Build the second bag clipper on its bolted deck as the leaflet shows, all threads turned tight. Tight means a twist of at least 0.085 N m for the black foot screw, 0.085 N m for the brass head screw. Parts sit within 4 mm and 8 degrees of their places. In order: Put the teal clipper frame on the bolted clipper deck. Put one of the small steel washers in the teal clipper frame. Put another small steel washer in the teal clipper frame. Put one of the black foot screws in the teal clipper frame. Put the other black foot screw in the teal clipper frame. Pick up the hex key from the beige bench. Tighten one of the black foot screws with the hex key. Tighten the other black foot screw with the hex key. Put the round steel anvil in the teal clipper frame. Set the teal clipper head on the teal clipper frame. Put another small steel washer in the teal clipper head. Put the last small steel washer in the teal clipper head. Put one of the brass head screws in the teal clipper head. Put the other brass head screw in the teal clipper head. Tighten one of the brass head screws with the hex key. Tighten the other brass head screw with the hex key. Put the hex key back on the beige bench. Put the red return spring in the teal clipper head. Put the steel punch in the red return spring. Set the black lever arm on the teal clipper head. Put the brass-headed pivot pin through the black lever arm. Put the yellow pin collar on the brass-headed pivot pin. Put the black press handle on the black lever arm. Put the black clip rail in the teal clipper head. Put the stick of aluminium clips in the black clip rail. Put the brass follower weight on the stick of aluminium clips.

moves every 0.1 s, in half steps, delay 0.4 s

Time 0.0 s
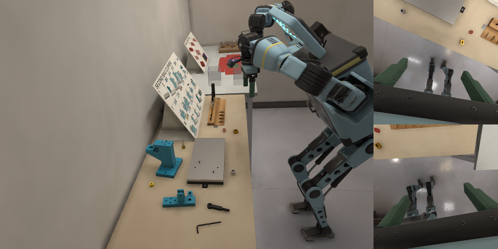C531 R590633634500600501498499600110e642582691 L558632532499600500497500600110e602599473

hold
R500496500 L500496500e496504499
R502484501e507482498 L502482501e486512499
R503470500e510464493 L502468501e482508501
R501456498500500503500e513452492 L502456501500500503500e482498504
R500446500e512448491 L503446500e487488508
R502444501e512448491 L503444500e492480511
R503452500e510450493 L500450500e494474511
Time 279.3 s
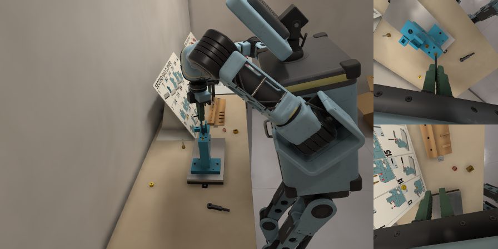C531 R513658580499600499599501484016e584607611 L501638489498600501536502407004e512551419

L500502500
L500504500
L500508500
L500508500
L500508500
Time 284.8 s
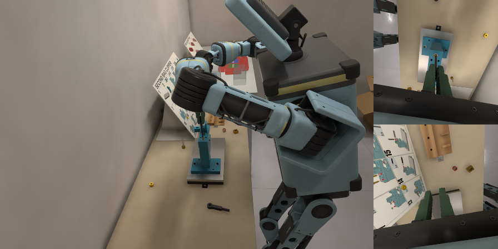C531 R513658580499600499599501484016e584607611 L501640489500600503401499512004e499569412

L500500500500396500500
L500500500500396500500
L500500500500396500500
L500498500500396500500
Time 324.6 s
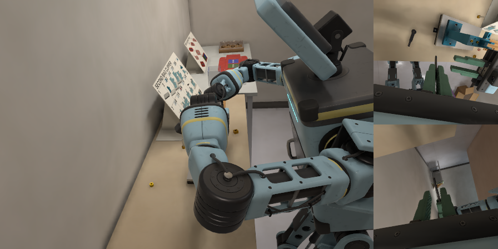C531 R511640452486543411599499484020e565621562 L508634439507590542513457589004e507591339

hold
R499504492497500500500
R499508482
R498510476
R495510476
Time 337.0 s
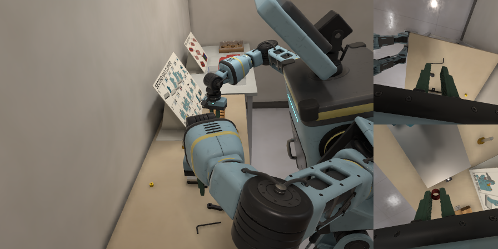C531 R518673542499600500408499540017e588603572 L500641391499600501401498514020e522581317

R469450429498482499500
R473472437500486500500
R483504459500492500500
R493526482
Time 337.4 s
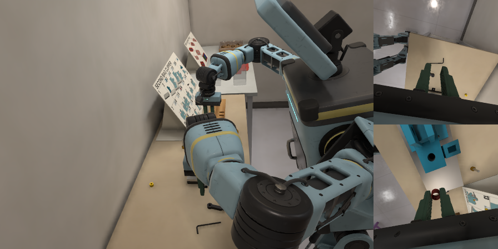C531 R511658525499600500404499527017e575596567 L500641391499600501401498514020e522581317

R500524497
hold
hold
hold
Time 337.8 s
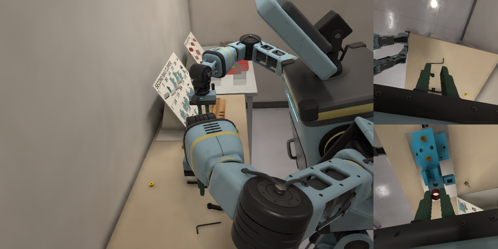C531 R506652512499600500401499516017e564592562 L500641391499600501401498514020e522581317

R498512499
R498524499
R500524497
R501514498499500502500
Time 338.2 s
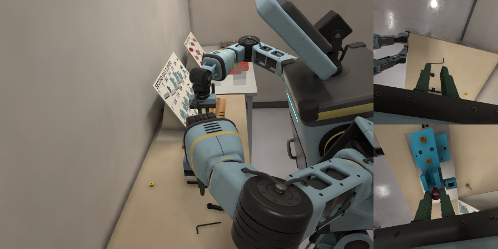C531 R506655512499600500401499516017e564593562 L500641391499600501401498514020e522581317

R500506500
hold
hold
hold
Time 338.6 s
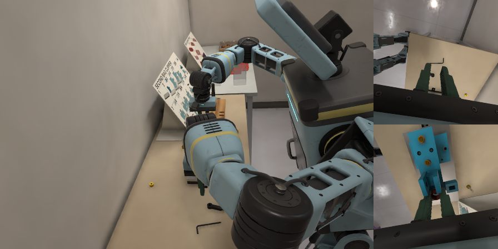C531 R505659512500600500401500516017e563595561 L500641391499600501401498514020e522581317

R500500500500500500511
hold
hold
hold
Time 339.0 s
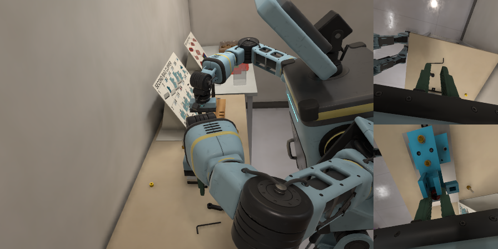C531 R505659512499600499401499516017e563595562 L500641391499600501401498514020e522581317

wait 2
R502488501
R500474503
R500460503
R501450506
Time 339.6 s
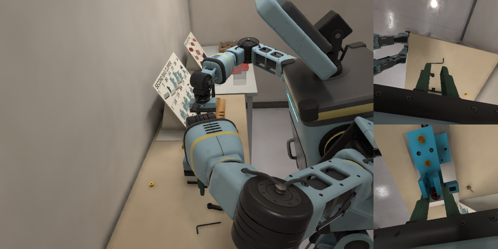C531 R505659512499600499401499516028e563595562 L500641391499600501401498514020e522581317

R500436503
R500426500e504468495
R500434500e502468494
R500452500
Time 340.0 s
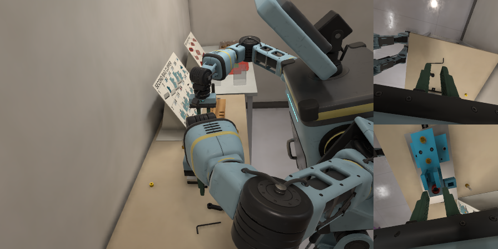C531 R506653512499600499401499516028e564593562 L500641391499600501401498514020e522581317

R500476500
hold
R500500500
hold
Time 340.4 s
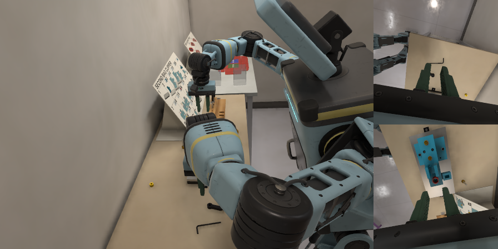C531 R506639512499600499401499516028e565588561 L500641391499600501401498514020e522581317

hold
B501498500
B502494500
B504489500
B506485500
B508481500
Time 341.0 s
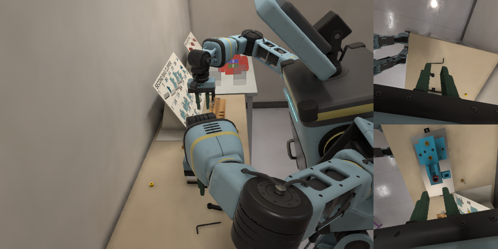C531 R506637512499600499401499516028e565586561 L500641391499600501401498514020e522581317

B509477500
B510474500
B511471500
B512468500
